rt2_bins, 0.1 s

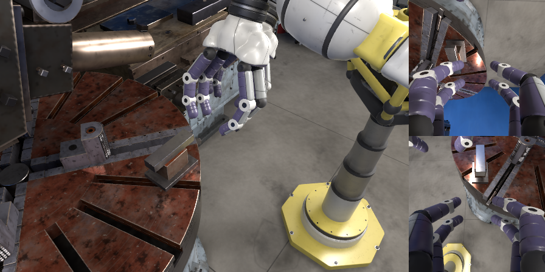R 698 180 139, 43 48 -77, 74 -67 0, 84, tips 29 -55 234, 29 55 234, -29 55 235, -29 -55 234. L 755 378 225, 29 31 -91, -74 68 0, 70, tips 30 48 235, 29 -48 235, -29 -48 235, -29 48 235. Camera 809 962 725, -3 -72 -70, -100 5 -1

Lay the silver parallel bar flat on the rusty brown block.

1 128 128 128 128 128 128 148 128 128 128 128 128 128 128 128 128 128 128 128 128 128 128 128 128 128 167 128 128 128 128 128 128 128 128 128 128 128 128
